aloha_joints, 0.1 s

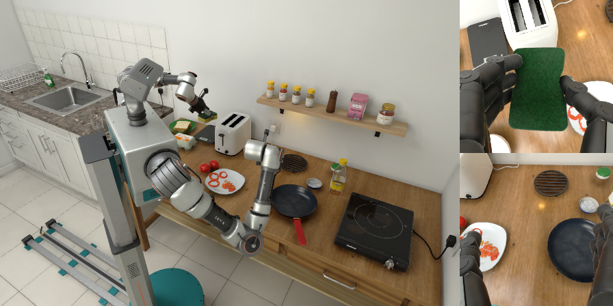R joints 32 23 -10 125 -132 91 -90, 555 -119 1187, 64 52 -58, 63 -78 0, 126, tips 0 -76 145, 23 74 147, 0 74 147, -23 74 147. L joints 92 69 -76 135 -119 98 -20, 483 340 1201, 61 24 -76, 20 -97 -14, 46, tips 0 35 145, 23 -24 147, 0 -29 147, -23 -30 147. Torso joints 819. Base. Camera -124 -996 1948, 40 72 -57, 87 -49 -1
[1.606, 1.199, -1.319, 2.360, -2.076, 1.704, -0.352, 0.37, 0.000, 0.035, 0.145, 0.023, -0.024, 0.147, 0.000, -0.029, 0.147, -0.023, -0.030, 0.147, 0.553, 0.397, -0.175, 2.189, -2.308, 1.592, -1.565, 1.00, 0.000, -0.076, 0.145, 0.023, 0.074, 0.147, 0.000, 0.074, 0.147, -0.023, 0.074, 0.147, 0.819, 0.000, 0.000, 0.000]

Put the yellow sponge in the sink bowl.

[1.606, 1.196, -1.319, 2.357, -2.077, 1.706, -0.352, 0.25, 0.000, 0.031, 0.145, 0.023, -0.024, 0.147, 0.000, -0.026, 0.146, -0.023, -0.027, 0.147, 0.553, 0.398, -0.175, 2.187, -2.307, 1.590, -1.567, 1.00, 0.000, -0.076, 0.145, 0.023, 0.074, 0.147, 0.000, 0.074, 0.147, -0.023, 0.074, 0.146, 0.819, -0.029, 0.051, 0.018]
